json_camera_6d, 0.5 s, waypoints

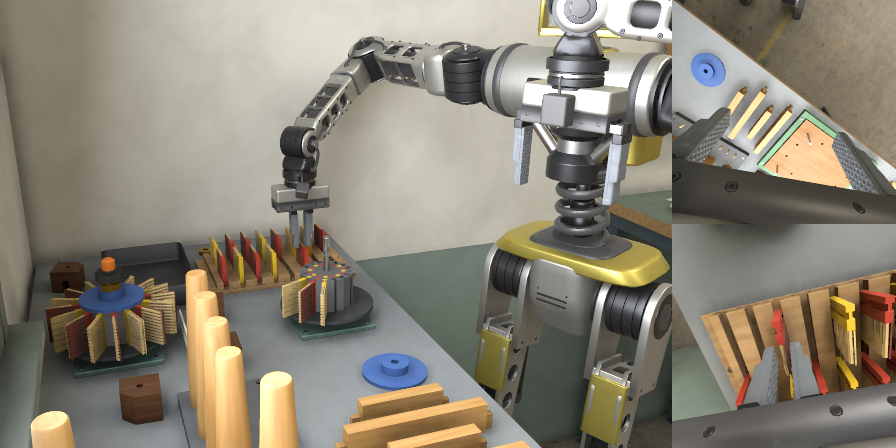R -72 34 1466, 1 95 32, -94 12 -31, 15. L 280 -49 862, 0 95 32, 69 24 -69, 110. Base. Camera 585, 0 -95 -32
{"right": {"position": [-0.072, 0.034, 1.466], "rotation": [0.333, 0.303, -0.893, -0.943, 0.115, -0.312], "gripper": 0.015}, "left": {"position": [0.280, -0.049, 0.862], "rotation": [0.726, -0.223, 0.651, 0.688, 0.236, -0.687], "gripper": 0.110}, "base": [0.000, 0.000, 0.000]}

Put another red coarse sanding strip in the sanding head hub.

{"right": {"position": [-0.072, 0.048, 1.471], "rotation": [0.333, 0.303, -0.893, -0.943, 0.115, -0.313], "gripper": 0.000}, "left": {"position": [0.280, -0.049, 0.862], "rotation": [0.726, -0.223, 0.650, 0.688, 0.236, -0.687], "gripper": 0.110}, "base": [0.000, 0.000, 0.000]}
